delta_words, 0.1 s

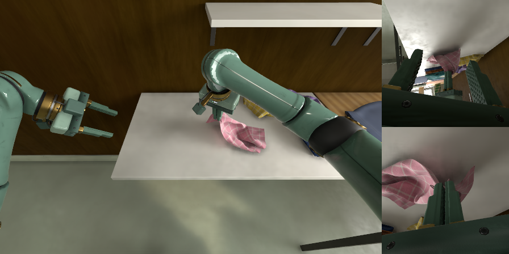R 95 373 388, 12 97 21, -85 0 52, 3. L -241 329 311, 67 70 25, 0 -34 94, 61. Base. Head 0 48. Camera 1269, 0 74 67, 100 0 0

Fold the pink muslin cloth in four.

R left 8 up 18 near 11 tipaway 1 ccw 9 tipright 1 close 3 L right 0
